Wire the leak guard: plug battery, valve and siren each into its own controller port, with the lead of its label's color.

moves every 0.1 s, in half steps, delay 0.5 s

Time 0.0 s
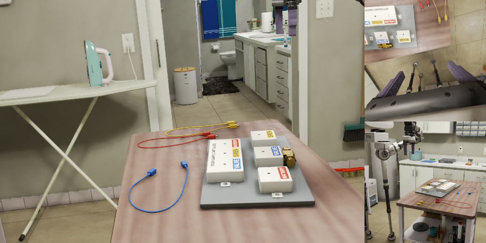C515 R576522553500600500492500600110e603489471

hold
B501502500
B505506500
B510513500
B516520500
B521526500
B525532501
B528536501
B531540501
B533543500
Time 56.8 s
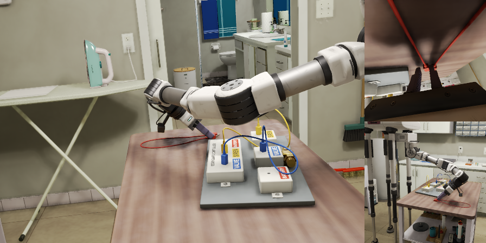C515 R515598556566573519473499596013e528550472

R500500496
R503500492
R503500488
R503500490498500500510
R501500494498500500509
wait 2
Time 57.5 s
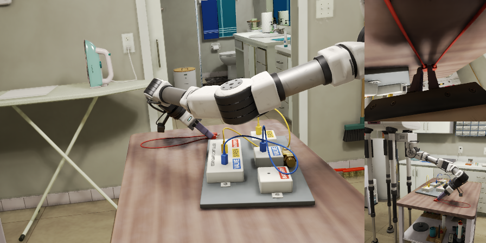C515 R515598556566573518474500596013e528550471

hold
hold
hold
hold
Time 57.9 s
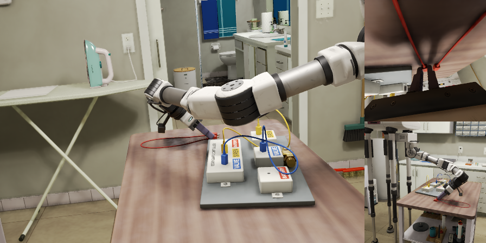C515 R515598554566573518473500596013e528550470

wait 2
R504502500500502500500
R508506501500506500500
R510510501
R506510501500504500500
R502506500
R500504500500502500479
hold
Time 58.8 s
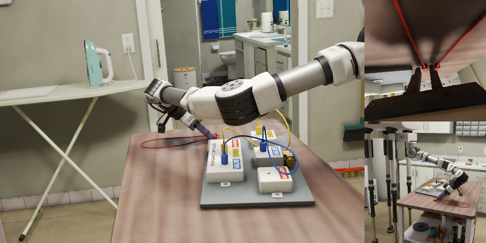C515 R516599554566573517474500597022e528550470

hold
hold
hold
hold
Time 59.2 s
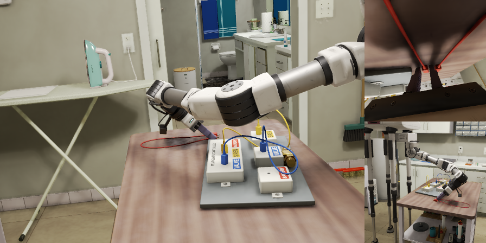C515 R517600554566573516477500597022e528551471

R500484502500500504500
R500466502499498510500
R500446500495498522500
R500442498492498531500
R500440498491500539500
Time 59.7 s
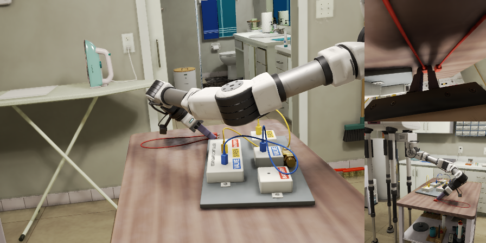C515 R517600554567573515477501597013e528551471

R500440498491500539500
R498440498491498539500
R498438498489496539500
R500436496489492539500
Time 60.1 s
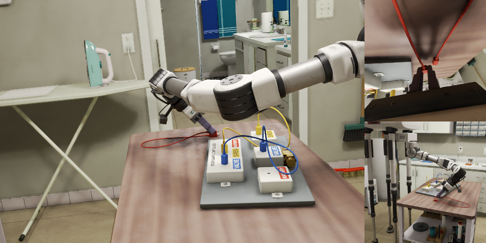C515 R517591554556582514476500597013e527544467

R501432494490488537500
R501428492488480533500
R501428490489474529500
R502430482489470527500
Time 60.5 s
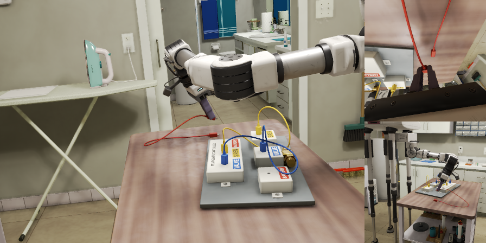C515 R516579554531595508475500597013e525531463

R501436472489468525500
R505448456487468523500
R507464442486468520500
R508482432484468520500
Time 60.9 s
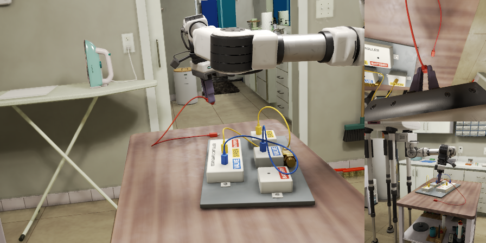C515 R517565552507600503463500593013e525516462

R508494428484466518500
R511500427482466518500
R509500425482466518500
R509500426480468518500
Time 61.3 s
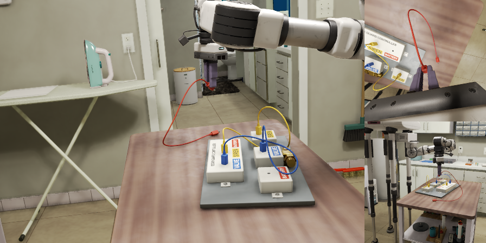C515 R517554544491599494444500583013e528504458

R509504426478468516500
R510512431478468514500
R510524435476466513500
R506542450476466513500
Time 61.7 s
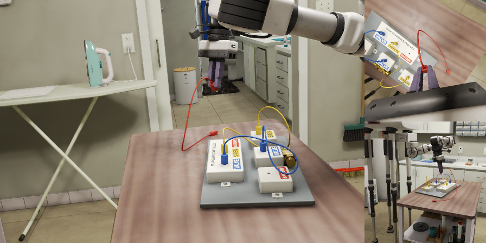C515 R519553530481596479426500567013e532496452

R504558466477468511500
R502568480475470509500
R501570488473472509500e478522570
R501564494471478509500e483510581
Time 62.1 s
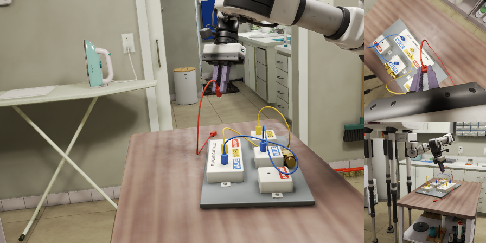C515 R521556516478589461413500549013e534491449

R500554498473486509500e487510577
R500542500481494506500e490516555
R500536500490498503500e494512536
R500520500e500500520
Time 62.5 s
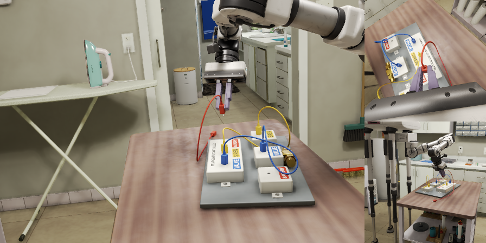C515 R522568510483579441404500529013e531494459

hold
R500498500500500500500
hold
R500500500
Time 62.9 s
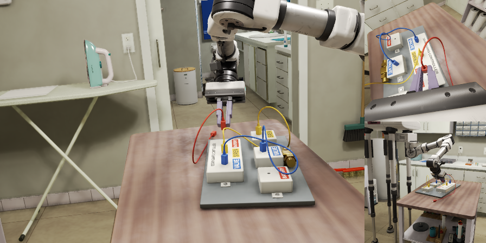C515 R522578510484569429403500523013e529497471

hold
hold
hold
R500512500
R500522502
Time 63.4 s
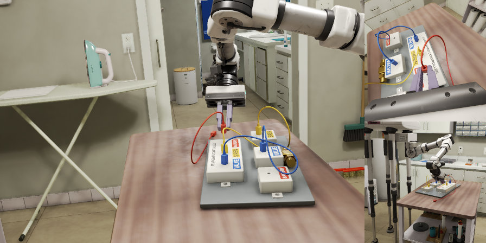C515 R522579510483568429403500523013e529496472

R500526502
R500522502
R500518500
R500516500
R500514500
R502516500
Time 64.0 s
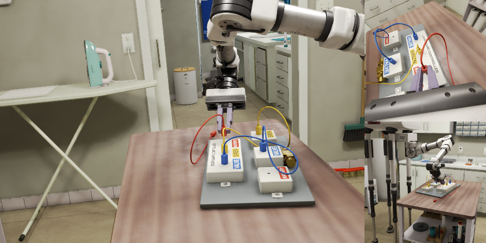C515 R522582510484568429403500523013e528498473

R500520498
R498524498
R498526498
R498528498
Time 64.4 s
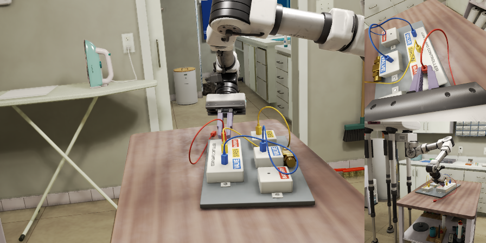C515 R522585510483568429403500523013e528500474

hold
hold
R498518496
R498508496
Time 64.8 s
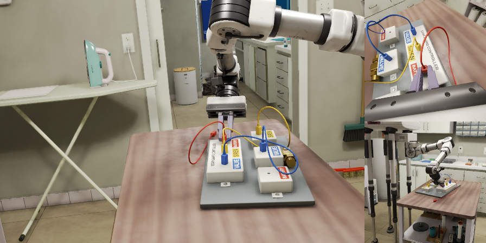C515 R522587511483567428403500522013e527502475

R498502496
R498498498
R498496498
hold
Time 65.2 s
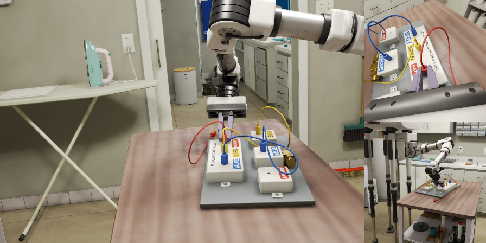C515 R522587511483567428403499522013e527502476

hold
R500496498498500502521
hold
hold
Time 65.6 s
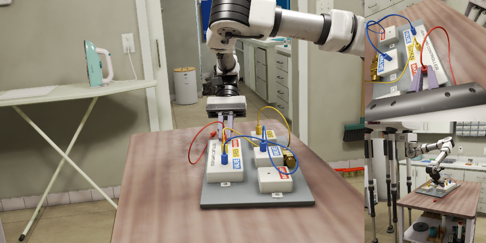C515 R522587510484569429403500523013e527501474

hold
hold
R500500500
hold
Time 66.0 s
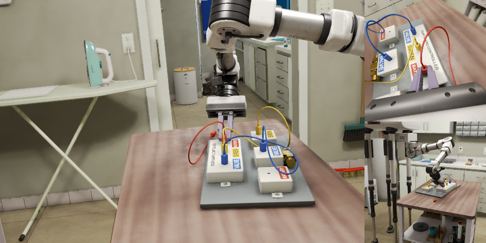C515 R522587510483569429403500523013e527501474

hold
hold
hold
R504488517502500498500
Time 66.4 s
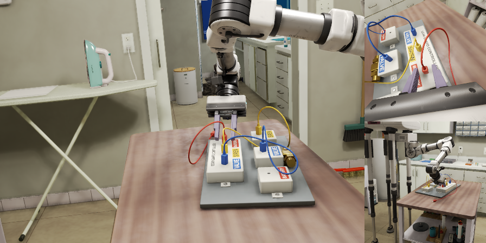C515 R522586510483568429403500523034e527501474

R508474533506500499500
R512456552519500496500
R513444560529500493500
R512428554537502490500
R511420544542504489500
R504410531542506489500
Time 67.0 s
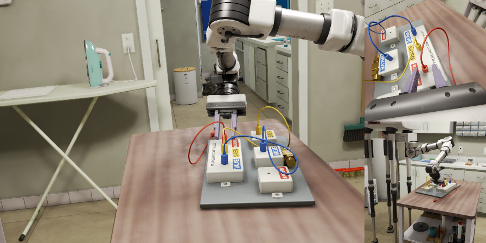C515 R523584513484569430403500523034e528500475

R499406528540508488500
R489420545540510488500
R480444568540510488500
R472472587540510487500
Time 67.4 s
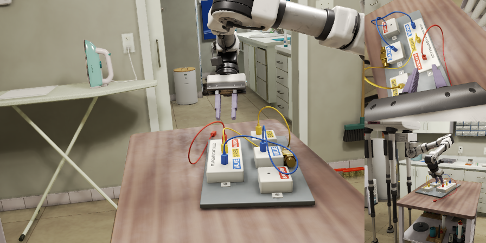C515 R525571524487585448403500524034e530493469

R469490597538510486500
R468504599538510486500
R471514597540510487500
R475544578540510487500
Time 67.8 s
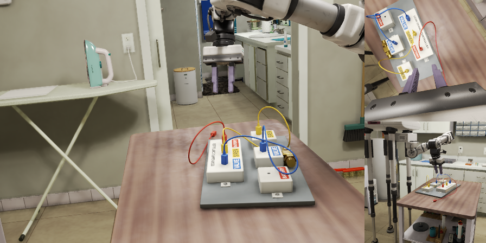C515 R523555533492596474405500530034e533490458

R481574556538510484500
R488596531538508482500
R494598517538508482500
R499596508540506483500
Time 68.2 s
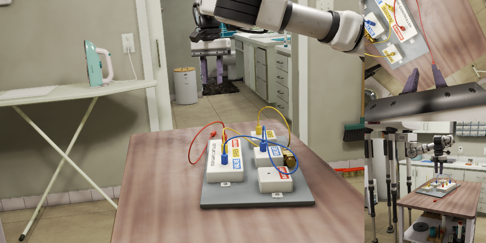C515 R517554552501600501407500536034e529499462

R499592506538502482500
R500582502534500484500
R500568502530500487500
R500552500521500490500
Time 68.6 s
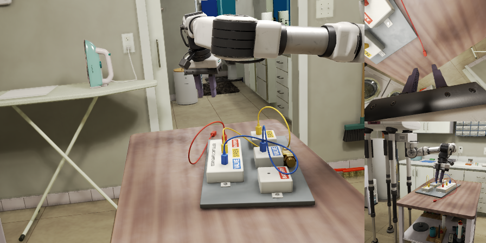C515 R514571560513596526409501542034e526518457

R500540500513500493500
R500522500
R500508500
hold
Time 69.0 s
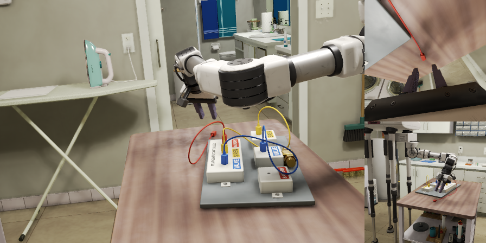C515 R515587561523585548410500544034e529539448

hold
hold
R509506513502496500500
R516514522504494498500
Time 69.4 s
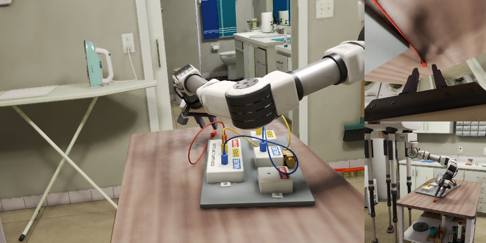C515 R515592561526581553410500544034e531545446

R519528524504492496500
R512536518504492498500
R507534509
R502526502
R500514500
hold
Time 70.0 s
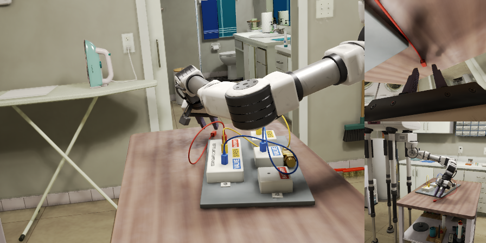C515 R516594564525580555409500541034e532547447

hold
R500504500500500500467
hold
hold
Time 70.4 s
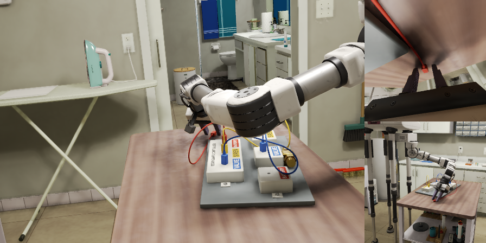C515 R518600565523579557408500538034e532550447

hold
hold
hold
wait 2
R500484502498500502500
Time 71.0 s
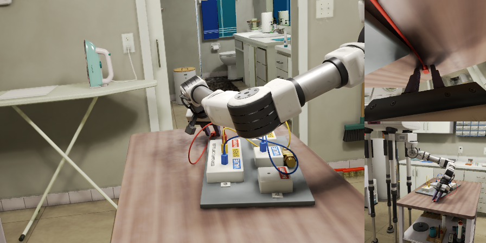C515 R518600565524579557408500539014e532551447

R500460502492500503500
R500432502481498508500
R500418498470498513500
R500410496464498514500
R503408494462496514500
R501408494464488512500
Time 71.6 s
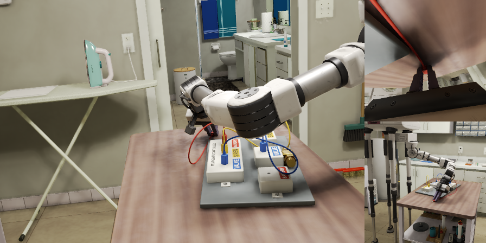C515 R518598565523579556408500538013e531548447

R503408492469480510500
R501416488475470507500
R504422482479466506500
R506434468481464504500e512438503
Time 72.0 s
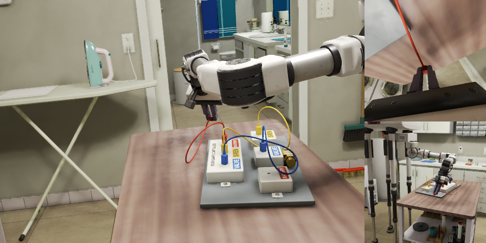C515 R518582565516591539407500537013e526526455

R509444457482464502500
R511462441482462500500
R514478431482462500500
R515492425482462498500
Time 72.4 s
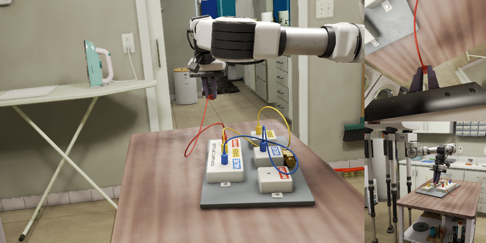C515 R518564563505598521402500522013e527508461

R515498425482464496500
R515500425483464494500
R517500425483464494500e512496463
R515500425483462494500e507514460
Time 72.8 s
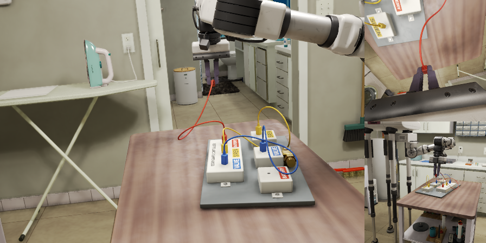C515 R520554553499600510400500496013e530498457

R515502425483462492500e509512461
R515500425483462492500e517496460
R515500423483464490500
R515500425485464490500
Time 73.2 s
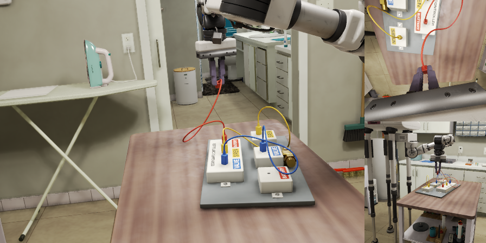C515 R523553539501600498404500471013e534494450

R515500425485464488500
R517500425485462488500
R517500425487462486500
R517500425487462486500
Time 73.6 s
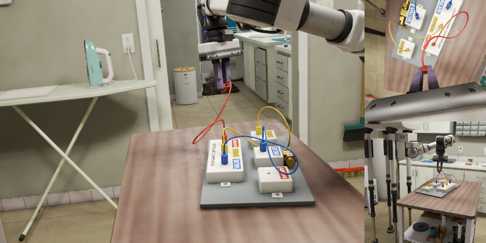C515 R527553522509599487417500444013e536495441

R515500425490464485500
R515500425490464485500
R515500425492464485500
R516498427492462483500
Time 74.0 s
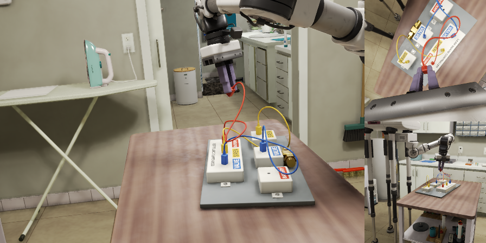C515 R530554509519596481432500427013e542493431

R517498425492462483500
R515500425494464483500
R515500425494464483500
R515500427496464481500
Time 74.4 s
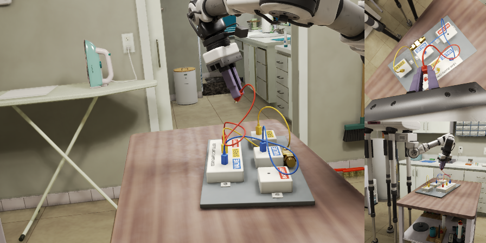C515 R533554494534592482452500412013e550492421

R515500427498462482500
R515504427500462482500
R516512429500462482500
R513528437500464482500e546514467
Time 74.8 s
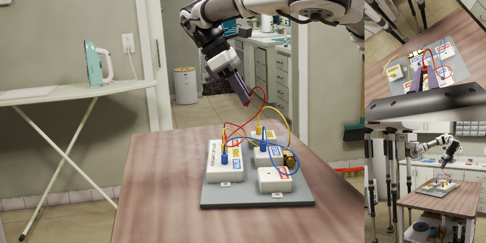C515 R536553479548587489476500403013e560493411

R510546451500464482500e535516474
R506562466502464482500e521530478
R504572482504466482500
R501574490506472481500
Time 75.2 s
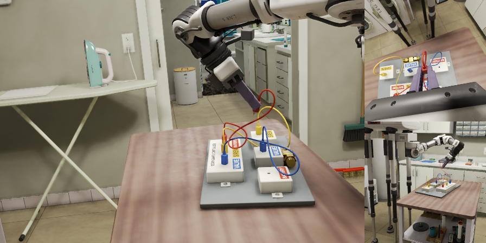C515 R539554464560580502503501400013e571495402

R500568496508478481500
R500556498506486487500
R500542500503494492500
R500522502
